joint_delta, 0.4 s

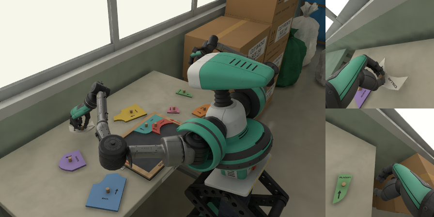R joints 125 94 -84 118 -105 85 -138, 482 -431 127, 0 0 -100, 94 -35 0, 23, tips 15 28 125, 23 65 125, 6 66 126, -10 40 66, -22 39 59. L joints 111 52 -83 94 57 -94 77, 638 292 74, 0 0 -100, -77 -64 0, 6, tips 15 -34 124, 23 -54 125, 6 -57 125, -10 -42 60, -21 -41 54. Torso joints 133. Base. Camera -286 948 891, 49 -68 -55, -81 -59 1

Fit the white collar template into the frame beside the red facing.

R502498502505499505505501t500500500i500500500m500500500r500500499l501501500 L499506501503501503499494t499495499i500502499m500504498r500501500l501500501 B496509500
